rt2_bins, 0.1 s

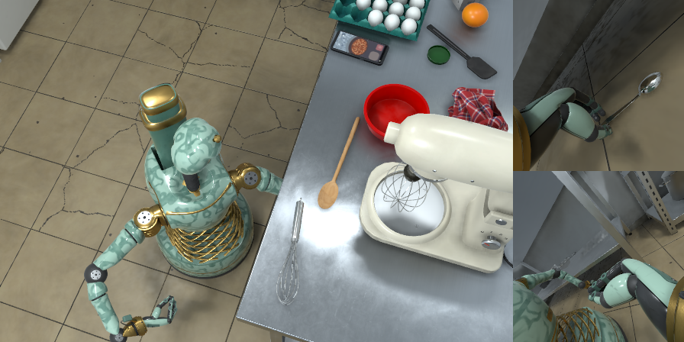R 310 -221 410, -65 76 -5, 74 62 -26, 0, tips 11 34 104, 18 40 105, 3 41 105. L 265 381 27, -9 5 -100, -52 -85 0, 18, tips 13 -24 105, 18 -55 106, 3 -55 106. Camera 866 -111 2273, -41 17 -90, 45 89 -3

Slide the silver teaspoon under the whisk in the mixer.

0 128 128 128 128 128 128 255 128 128 128 128 128 128 128 128 128 128 128 127 127 128 128 198 128 128 128 128 128 128 128 128 128
